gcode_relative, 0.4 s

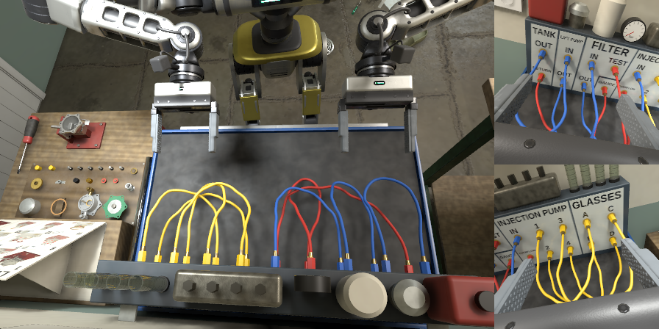R 470 -206 223, 95 -9 -29, -9 -100 0, 100. L 504 147 223, 95 -9 -29, -9 -100 0, 100. Base. Camera 735 -30 748, -38 -10 -92, 4 99 -12

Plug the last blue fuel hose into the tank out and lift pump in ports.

M2
